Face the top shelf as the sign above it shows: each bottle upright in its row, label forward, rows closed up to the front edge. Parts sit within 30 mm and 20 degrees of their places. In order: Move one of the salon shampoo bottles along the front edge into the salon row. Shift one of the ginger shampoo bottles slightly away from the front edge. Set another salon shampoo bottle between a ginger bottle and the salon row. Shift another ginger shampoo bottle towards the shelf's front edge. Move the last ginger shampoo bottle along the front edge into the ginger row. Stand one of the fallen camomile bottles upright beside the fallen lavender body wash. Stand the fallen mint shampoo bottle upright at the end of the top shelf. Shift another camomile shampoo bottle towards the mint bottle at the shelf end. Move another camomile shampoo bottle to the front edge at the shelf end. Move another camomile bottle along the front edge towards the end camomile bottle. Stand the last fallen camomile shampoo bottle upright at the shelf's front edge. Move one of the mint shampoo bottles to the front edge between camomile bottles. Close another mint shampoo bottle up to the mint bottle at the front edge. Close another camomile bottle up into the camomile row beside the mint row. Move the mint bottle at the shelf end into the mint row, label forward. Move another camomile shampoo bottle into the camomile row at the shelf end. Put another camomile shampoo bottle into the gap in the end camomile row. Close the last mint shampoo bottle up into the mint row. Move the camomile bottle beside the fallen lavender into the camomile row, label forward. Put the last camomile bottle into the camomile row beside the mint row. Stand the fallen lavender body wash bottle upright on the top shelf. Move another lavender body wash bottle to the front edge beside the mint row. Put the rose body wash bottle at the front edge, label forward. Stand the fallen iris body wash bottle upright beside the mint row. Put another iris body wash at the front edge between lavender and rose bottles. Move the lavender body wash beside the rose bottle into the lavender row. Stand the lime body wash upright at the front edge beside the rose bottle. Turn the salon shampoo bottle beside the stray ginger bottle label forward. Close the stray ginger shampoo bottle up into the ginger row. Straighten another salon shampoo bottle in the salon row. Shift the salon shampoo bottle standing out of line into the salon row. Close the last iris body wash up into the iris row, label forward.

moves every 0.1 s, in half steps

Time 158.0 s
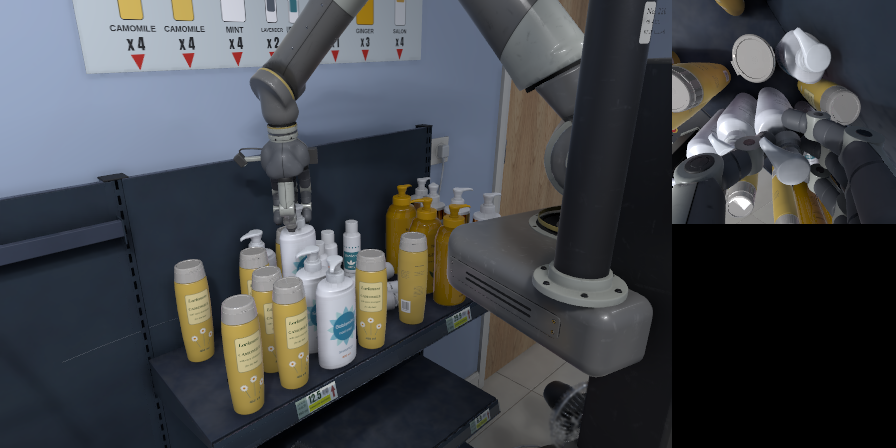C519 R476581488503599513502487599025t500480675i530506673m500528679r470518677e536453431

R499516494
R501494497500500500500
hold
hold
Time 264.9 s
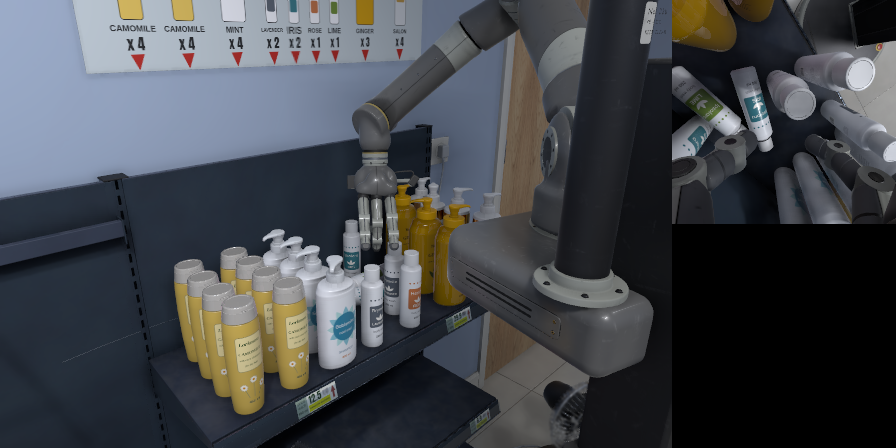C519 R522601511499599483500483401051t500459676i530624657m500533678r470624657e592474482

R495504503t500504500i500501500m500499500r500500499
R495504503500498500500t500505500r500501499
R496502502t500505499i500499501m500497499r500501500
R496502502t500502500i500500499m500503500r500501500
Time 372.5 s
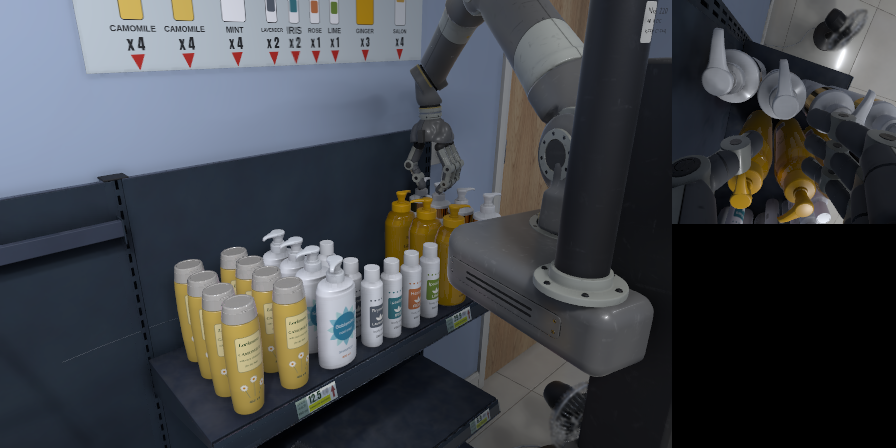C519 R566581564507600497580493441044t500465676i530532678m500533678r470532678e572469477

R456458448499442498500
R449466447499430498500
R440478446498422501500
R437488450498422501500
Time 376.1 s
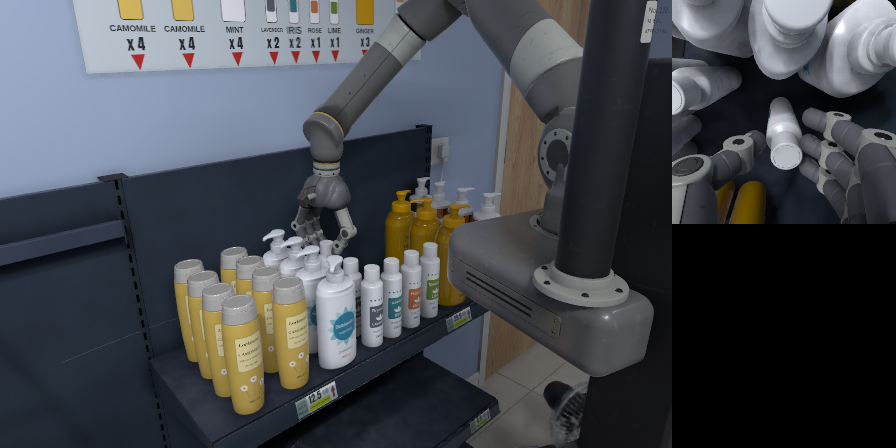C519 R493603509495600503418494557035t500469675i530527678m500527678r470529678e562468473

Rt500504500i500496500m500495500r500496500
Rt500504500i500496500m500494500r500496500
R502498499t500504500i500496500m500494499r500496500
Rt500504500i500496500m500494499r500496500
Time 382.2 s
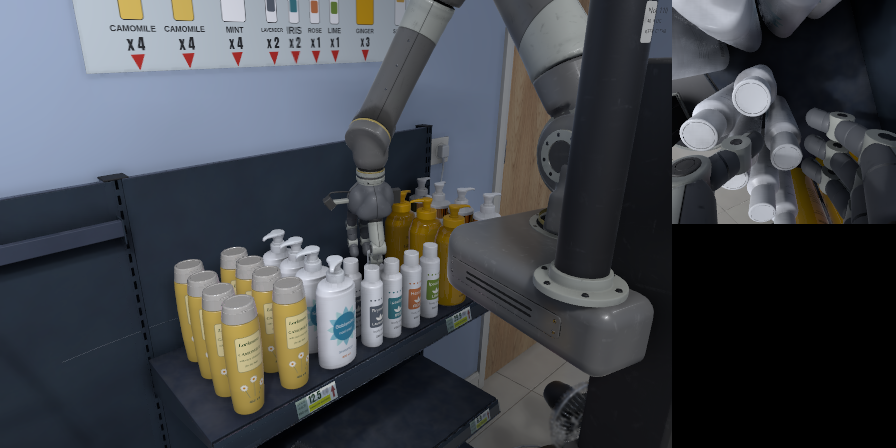C519 R518603494500599511482490598043t500466675i530531678m500533678r470532678e563452455

R502470499
R506458495
R511452491498500501500t500495500i500505500m500504500r500504500
R517446484496500500500t500487500i500514500m500512500r500513500
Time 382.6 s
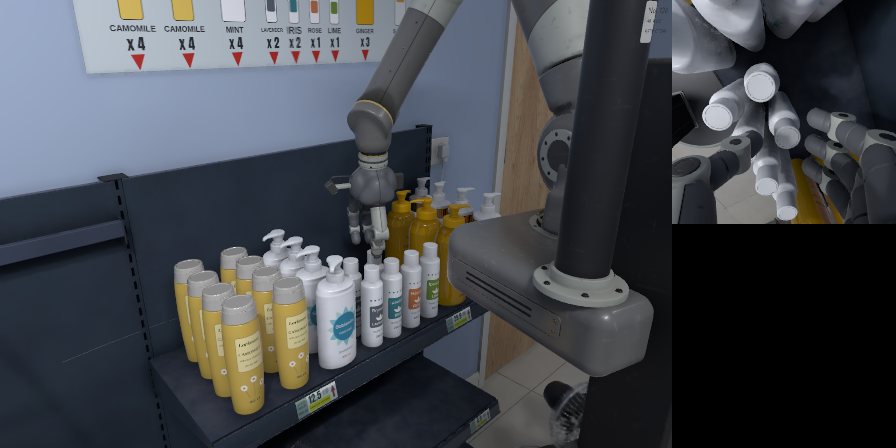C519 R520593492500599510482490598047t500464675i530534678m500535678r470534678e568447450

R522442477496500500500t500482500i500518500m500517500r500518500
R527440468494500501500r500514500
R530438464493502499500t500491500
R532436463493502499500
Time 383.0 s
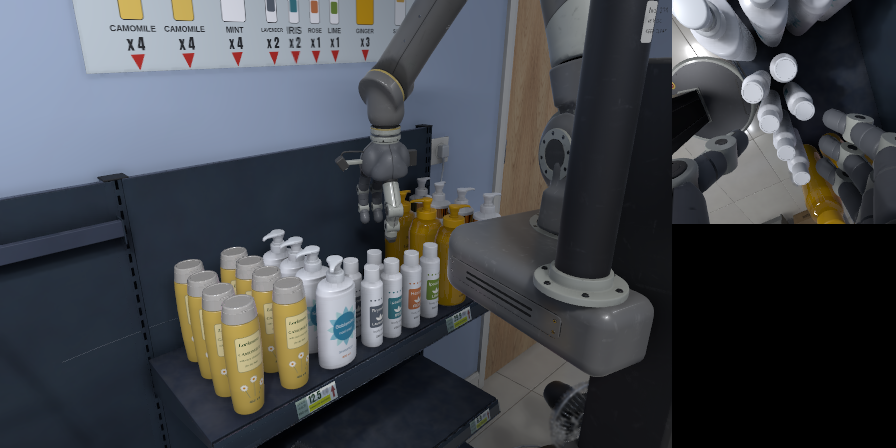C519 R526580485500600507483494598078t500448676i530550678m500549678r470550678e576440437

R531436462491500500500
R530442464
R524448471493500499500
R520458476
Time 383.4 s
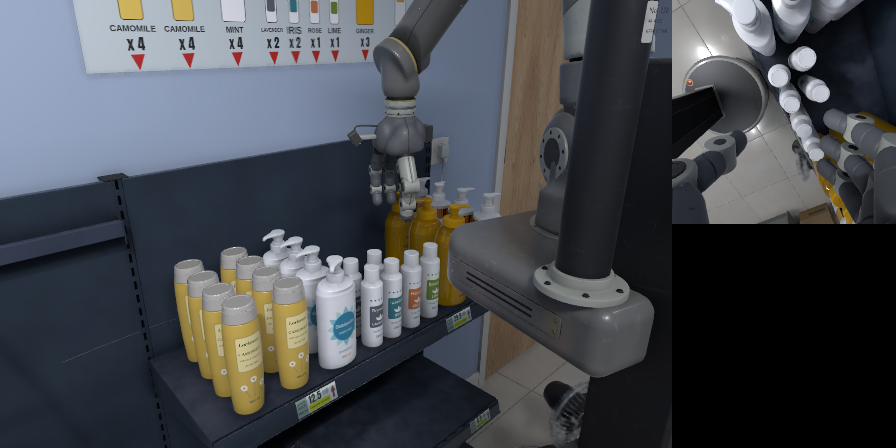C519 R532567478500600502483498598079t500448676i530550678m500550678r470550678e581435420

R515466480496500500500
R511476486496500500500
R507484492
R504494498
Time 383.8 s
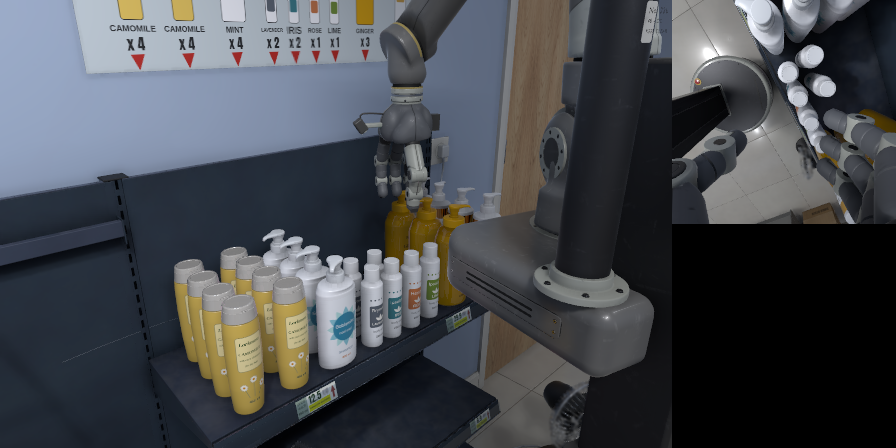C519 R534563475500600501483499598079t500448676i530550678m500550678r470550678e581433412

hold
R500500500
hold
hold
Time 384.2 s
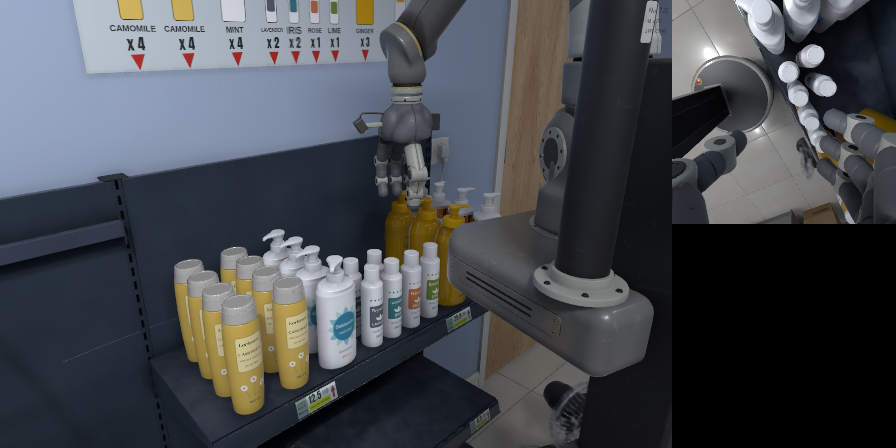C519 R534563475500600500483500598079t500448676i530550678m500550678r470550678e581433412

hold
hold
hold
hold
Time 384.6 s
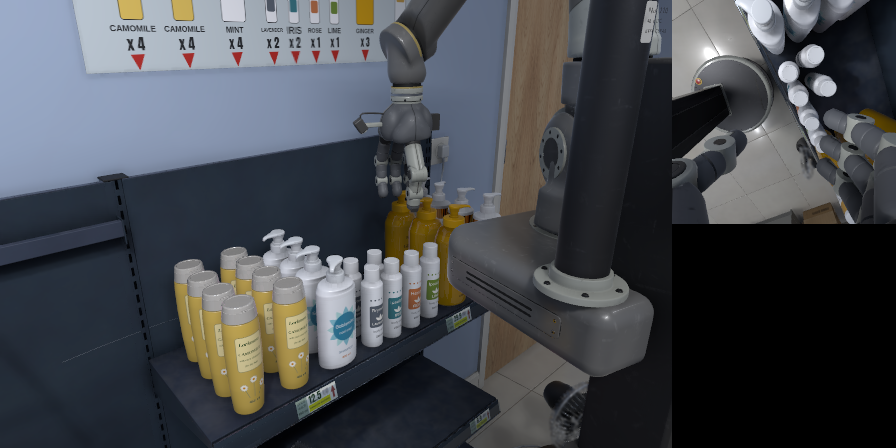C519 R534563475500600500483500598079t500448676i530550678m500550678r470550678e581433412

done
